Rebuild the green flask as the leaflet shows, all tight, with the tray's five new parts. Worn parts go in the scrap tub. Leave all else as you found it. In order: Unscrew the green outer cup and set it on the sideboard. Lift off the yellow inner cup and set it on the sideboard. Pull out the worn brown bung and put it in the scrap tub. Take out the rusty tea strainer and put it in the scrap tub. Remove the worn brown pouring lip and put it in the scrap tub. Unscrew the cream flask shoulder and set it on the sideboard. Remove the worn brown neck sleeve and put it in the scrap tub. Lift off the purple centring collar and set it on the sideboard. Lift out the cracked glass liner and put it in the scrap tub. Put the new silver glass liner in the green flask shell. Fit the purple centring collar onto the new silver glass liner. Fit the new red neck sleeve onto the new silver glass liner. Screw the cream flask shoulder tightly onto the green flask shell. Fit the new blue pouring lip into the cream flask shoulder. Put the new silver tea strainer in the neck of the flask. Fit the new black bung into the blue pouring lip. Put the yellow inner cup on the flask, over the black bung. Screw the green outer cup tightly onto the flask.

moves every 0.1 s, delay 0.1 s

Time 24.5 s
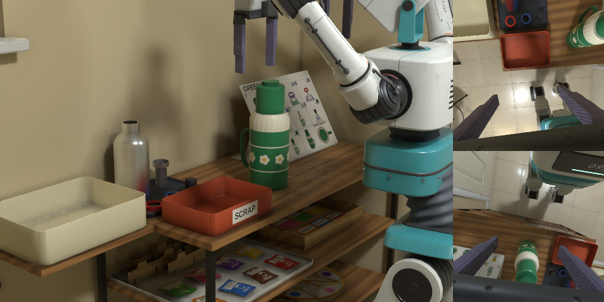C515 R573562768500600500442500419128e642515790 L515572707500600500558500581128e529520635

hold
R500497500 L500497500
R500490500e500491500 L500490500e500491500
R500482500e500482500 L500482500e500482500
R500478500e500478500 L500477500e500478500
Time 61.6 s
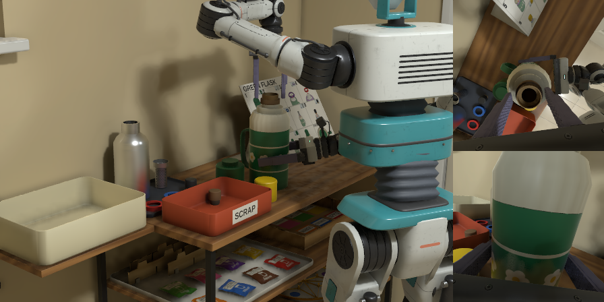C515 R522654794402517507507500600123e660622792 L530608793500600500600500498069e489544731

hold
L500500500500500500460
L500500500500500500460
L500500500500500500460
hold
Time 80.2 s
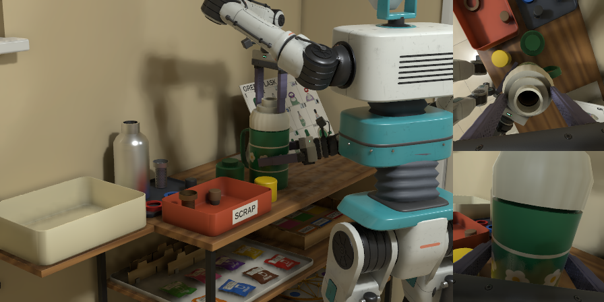C515 R522654794402517507507500600123e660622792 L530617793500600500449500586093e492534730

L500498500500549500500
L500500500500555500500e496509501
L500500500500556500500
L500500500500557500500
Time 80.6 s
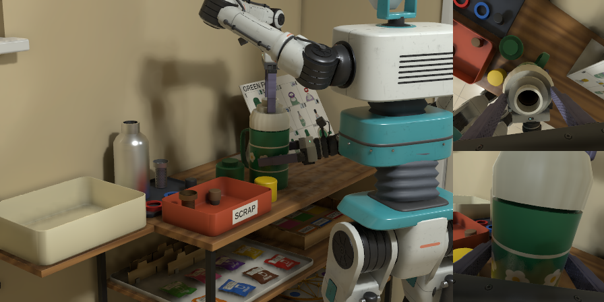C515 R522654794402517507507500600123e660622792 L530616793500600500510500599093e491537730

L500500499500557500500e497508501
L500500500500557500500
L500500500500557500500
L500501500500557500500e498507501
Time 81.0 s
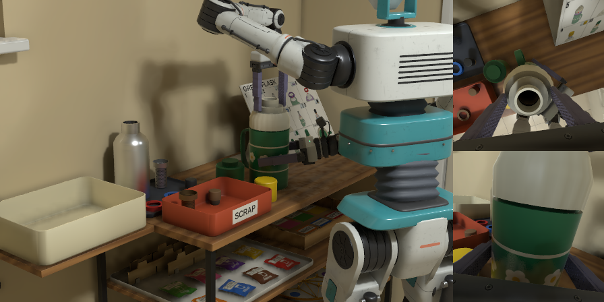C515 R522654794402517507507500600123e660622792 L530616793500600500582500557093e489541730

L500500500500557500500
L500499500500557500500
L500500500500556500500e498506501
L500500500500557500500
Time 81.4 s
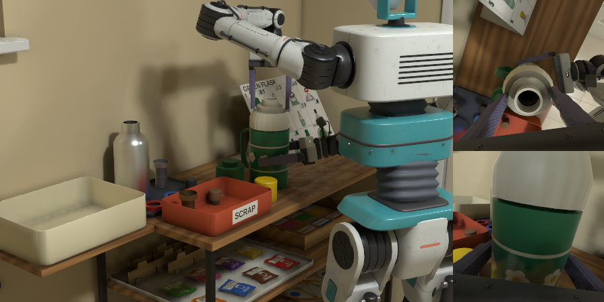C515 R522654794402517507507500600123e660622793 L530616793500600500597500475093e488545731

L501500500501557500500
L500501499501557500500e498505499
L499500499500557500500
L500500500500557500500
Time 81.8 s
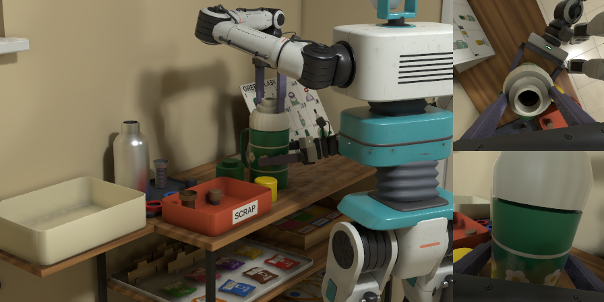C515 R522654794402517507507500600123e660622792 L530616793500600500545500411093e487548731

L500500500500557500500e499505501
L500500500500552500500
L500502500501544500500
L500503500501530500500
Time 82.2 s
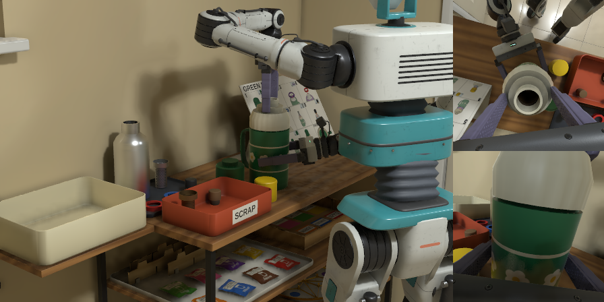C515 R522654794402517507507500600123e660622792 L530616793500600500464500407093e487550731

L500501500500513500500
L500500500500503500500
hold
hold
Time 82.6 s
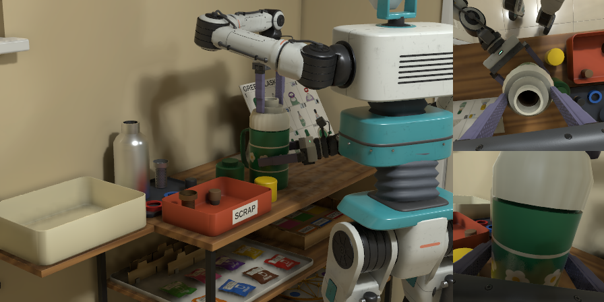C515 R522654794402517507507500600123e660622792 L530617793500600500440500420093e487552731

L500500500500500500460
L500500500500500500460
L500500500500500500460
hold
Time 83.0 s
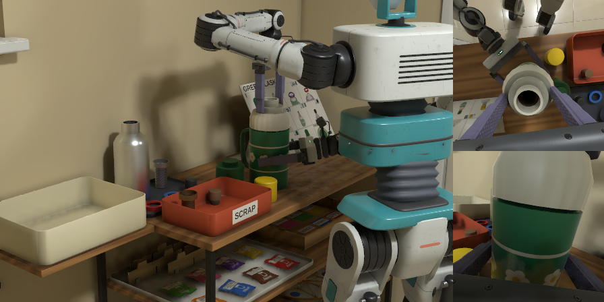C515 R522654794402517507507500600123e660622792 L530617793500600500440500420083e487552731

L500500500500500500490
L500500500500499500490
L500500500500491500490e501496500
L500500500500477500500
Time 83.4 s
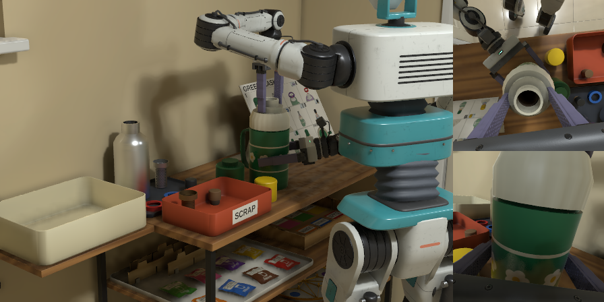C515 R522654793402517507507500600123e660622792 L530617793500600500444500417079e487551731

L500499500500463500500
L500499500500452500500e501494499
L500499500500445500500
L500499500500443500500
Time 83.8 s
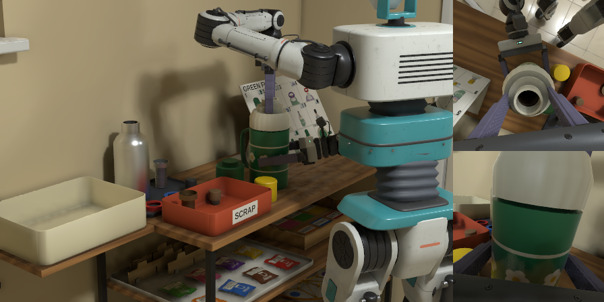C515 R522654793402517507507500600123e660622792 L530617793500600500498500400079e487550731

L500499500499443500500e502493500
L500499500499443500500
L500499499499443500500e503491500
L500499499499443500500
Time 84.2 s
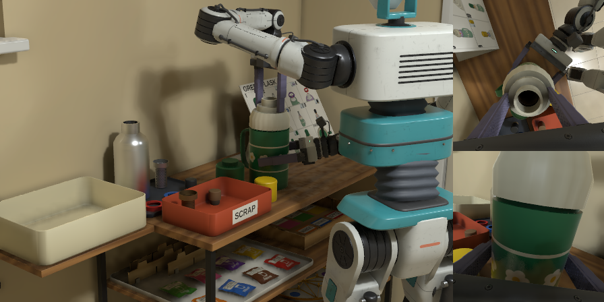C515 R522654793402517507507500600123e660622792 L530617793500600501581500442079e488546730

L501499500499443500500
L501499500499443500500e503492500
L500499500500444500500
L500499500500444500500e503491499
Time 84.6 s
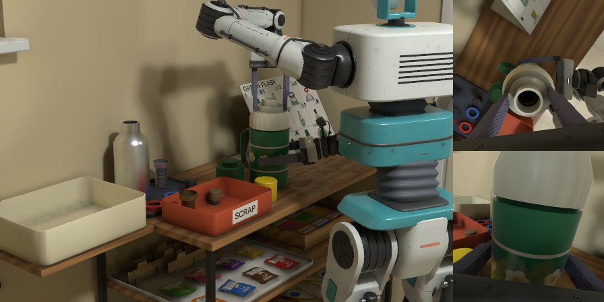C515 R522654793402517507507500600123e660622792 L530617793500600500599500513079e488544731

L500499500500443500500
L500499500500443500500
L500499500500443500500e503491499
L500499500500443500500
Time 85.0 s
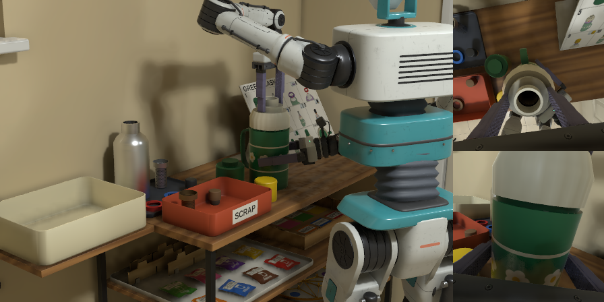C515 R522654793402517507507500600123e660622792 L530617793500600500555500583079e490541730

L500499500500443500500e505489499
L500499500500443500500
L500498500500448500500
L500497500500456500500e504490498
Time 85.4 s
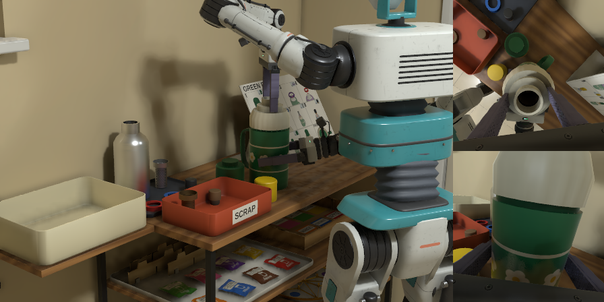C515 R522654793402517507507500600123e660622792 L530616793500600500473500596079e491536730

L500497500500470500500
L500498500500486500500
hold
hold
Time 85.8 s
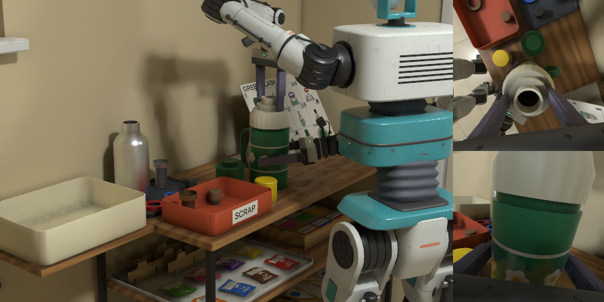C515 R522654793402517507507500600123e660622792 L530616793500600500441500580079e493533729

L500488500
L500476500
L500466500
L498463500500501500500
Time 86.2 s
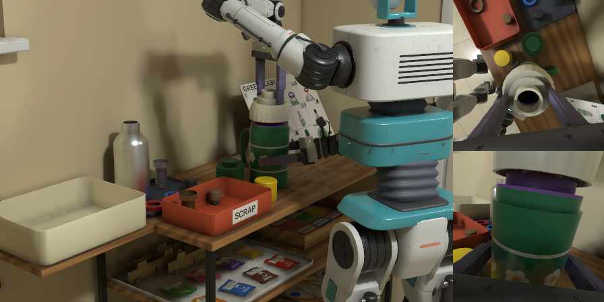C515 R522654794402517507507500600123e660622792 L530609793500600500441500581079e493532728

L487466505500506500500
L472475511500512500500e500497498
L454489517500519500500e496506500
L442502520500525501500e493516504
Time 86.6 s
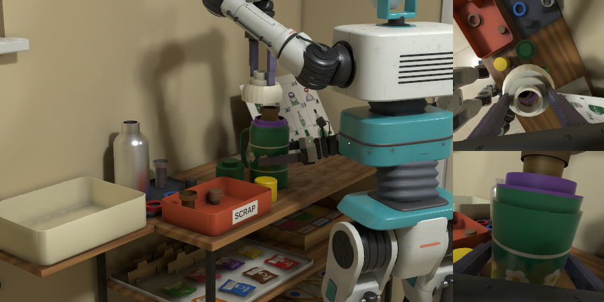C515 R522654794402517507507500600123e660622792 L521596796501600500452500588079e493529726

L439518520500530501500e491524507
L443531519501532501500e492525509
L450543516501534501500e493528510
L459552514501535501500e495530512
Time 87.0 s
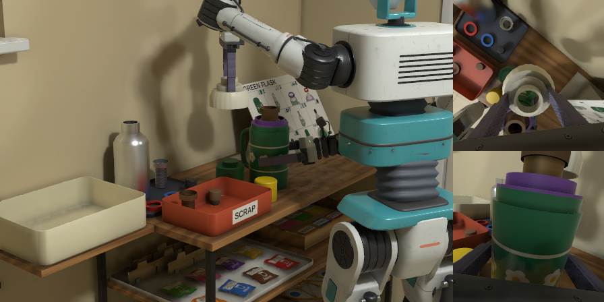C515 R522654794402517507507500600123e660622792 L496605805501600500495500600079e490538729

L471560512501534501500e496532512
L481565509501534501500e497534511
L490568506501532501500e499533511
L496569504501530501500
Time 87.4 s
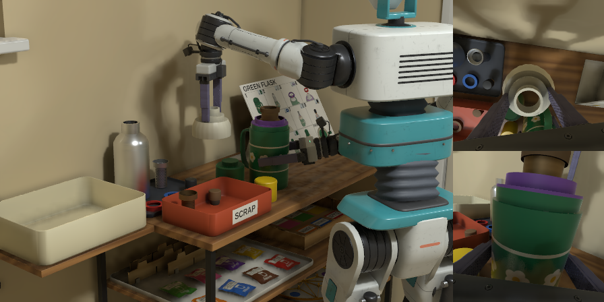C515 R522654794402517507507500600123e660622792 L485631809501600500544500590079e488552734

L500567502501526501500
L501562501501521500500
L502547501501512500500
L502530501
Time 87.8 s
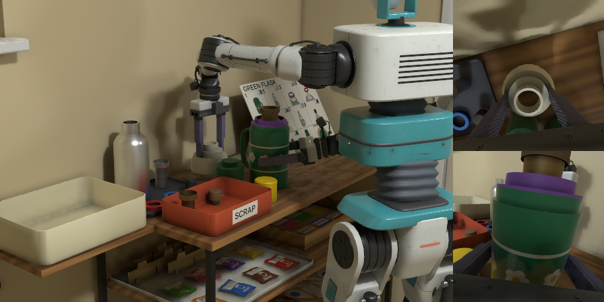C515 R522654794402517507507500600123e660622792 L484659810501600500573500569079e489567738

L501513500500501501500
hold
L500500500
hold
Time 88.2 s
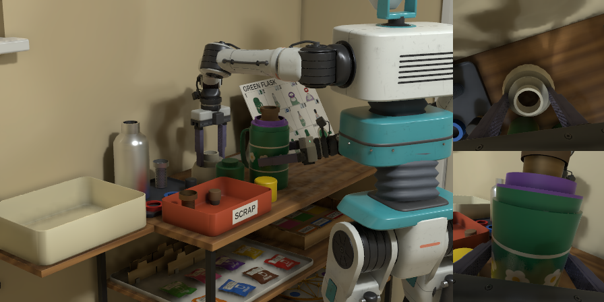C515 R522654794402517507507500600123e660622792 L484664810500600500574500567079e491572739

L500500500500500500514
hold
hold
hold
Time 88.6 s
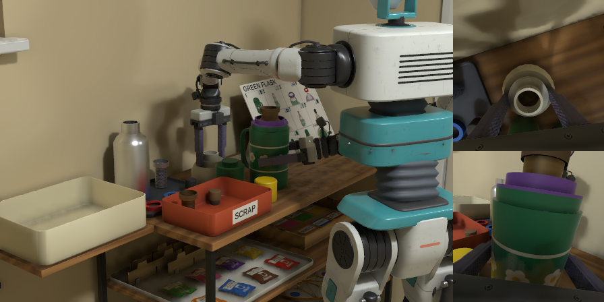C515 R522654794402517507507500600123e660622792 L484664810500600500574500567093e491572739

L500497499
L500483499e497487498
L501466500e496478495
L505452500500502500500e495473492
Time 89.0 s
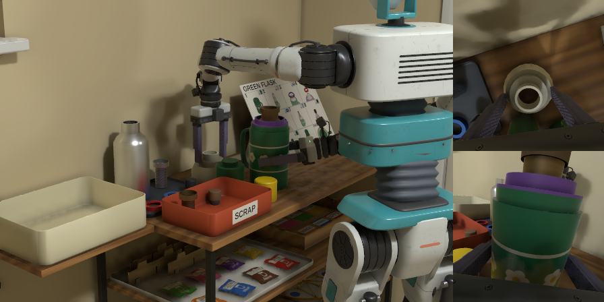C515 R522654794402517507507500600123e660622792 L485657810500600500574500567093e490567738

L512444499500504500500e496470493
L521443499500506500500
L529446497499507499500
L536451494499507499500
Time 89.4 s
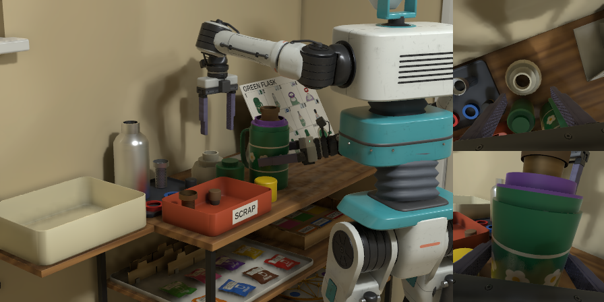C515 R522654794402517507507500600123e660622792 L493633809500600501579500561093e488554735

L541455491500507500500e503473494
L546461486500507500500
L549467482499507499500
L550476478499507499500
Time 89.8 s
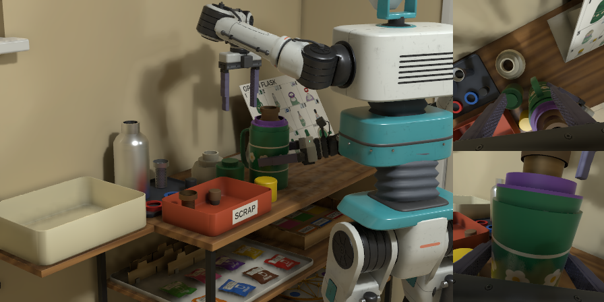C515 R522654793402517507507500600123e660622792 L512616804499600501585500552093e489544732

L549485475499506499500
L539497476499504500500e502491497
L526507481499503499500e500496497
L513515489
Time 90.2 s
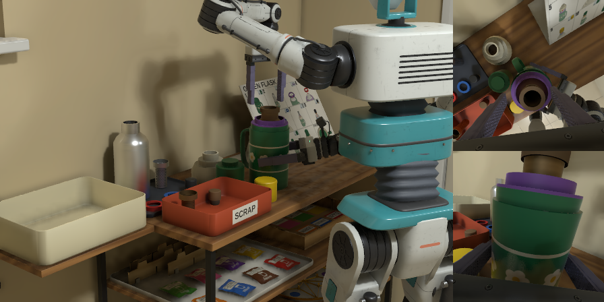C515 R522654793402517507507500600123e660622792 L529613794499600501589501546093e490540730

L504517497
L500512500
L500504500500500500500
hold
